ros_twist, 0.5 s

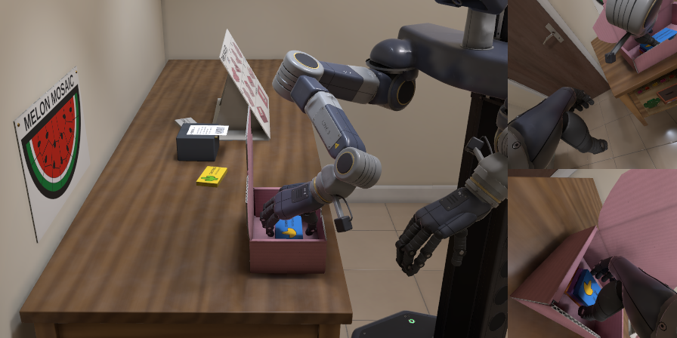R 474 -26 823, -20 -43 -88, 88 -47 3, 66, tips 15 6 125, 21 87 126, 4 88 126, -12 87 122, -28 90 109. L 394 299 917, 3 -1 -100, -94 34 -3, 76, tips 15 -2 124, 21 -92 126, 4 -93 126, -12 -93 122, -28 -94 107. Base. Camera 1022 888 1464, -41 -81 -42, -89 45 -1

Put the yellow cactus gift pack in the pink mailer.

right_twist: {linear: {x: 0.000, y: 0.000, z: 0.118}, angular: {x: 0.00, y: 0.00, z: 0.00}}
right_gripper: {position: 0.068}
right_thumb: {thumb_x: 0.000, thumb_y: 0.000, thumb_z: 0.000}
right_index: {index_x: 0.000, index_y: 0.000, index_z: 0.000}
right_middle: {middle_x: 0.000, middle_y: 0.002, middle_z: 0.000}
right_ring: {ring_x: 0.000, ring_y: 0.000, ring_z: 0.000}
right_little: {little_x: 0.000, little_y: 0.002, little_z: 0.000}
left_twist: {linear: {x: 0.000, y: 0.000, z: 0.000}, angular: {x: 0.00, y: 0.00, z: 0.00}}
left_gripper: {position: 0.076}
left_thumb: {thumb_x: 0.000, thumb_y: 0.000, thumb_z: 0.000}
left_index: {index_x: 0.000, index_y: 0.000, index_z: 0.000}
left_middle: {middle_x: 0.000, middle_y: 0.000, middle_z: 0.000}
left_ring: {ring_x: 0.000, ring_y: 0.000, ring_z: 0.000}
left_little: {little_x: 0.000, little_y: 0.000, little_z: 0.000}
cmd_vel: {linear: {x: 0.000, y: 0.000}, angular: {z: 0.000}}
